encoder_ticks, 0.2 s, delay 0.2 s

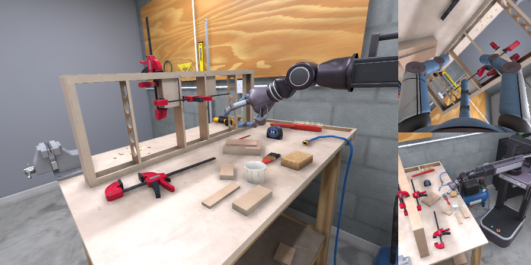R joints 25 72 79 -1 -29 -12, 780 -341 201, 79 -37 -49, 53 0 85, 65, tips 0 -41 147, 35 20 147, -35 21 147. Torso joints 721. Camera 666 335 330, 34 -90 -27, -94 -34 -7
2332,72,79,2040,1716,1910,65,0,-41,147,35,20,147,-35,21,147,721

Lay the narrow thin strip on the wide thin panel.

2235,66,73,2045,1606,2067,66,0,-41,147,36,20,147,-36,21,146,721
